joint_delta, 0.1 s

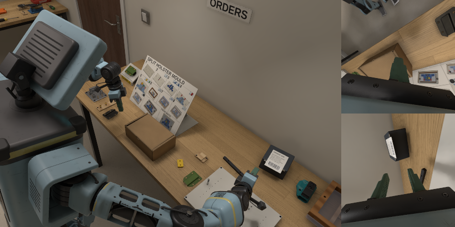R joints 84 63 -103 66 -123 -12 124, 648 -512 961, 92 18 -34, -33 -7 -94, 46. L joints 89 43 -78 112 87 -85 24, 421 145 1021, 1 -21 -98, 70 70 -14, 0. Torso joints 501. Base. Camera -50 -716 1881, 51 53 -68, 74 -67 3

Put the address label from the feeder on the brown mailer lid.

R510485475474489486528500 L500491498485500499494500 B515492500
